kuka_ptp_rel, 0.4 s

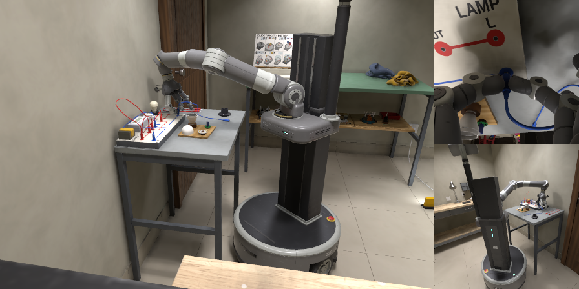R joints 19 63 -72 74 14 116 27, 400 -481 851, -12 22 -97, -89 -45 1, 4, tips 0 -15 158, 30 95 176, 0 13 161, -30 95 176. Torso joints 608. Base. Camera 1254 1045 1396, -54 -74 -39, -80 59 -1

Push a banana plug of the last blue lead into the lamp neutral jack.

PTP_REL {A1 -0.82, A2 -1.07, A3 -0.78, A4 1.06, A5 0.27, A6 -0.81, A7 0.09}
GRIP(19.3)
SET_thumb({thumb_x 0.0, thumb_y -6.3, thumb_z 0.0})
SET_index({index_x 0.0, index_y 15.2, index_z -7.7})
SET_middle({middle_x 0.0, middle_y 7.2, middle_z -0.7})
SET_ring({ring_x 0.0, ring_y 15.9, ring_z -8.4})
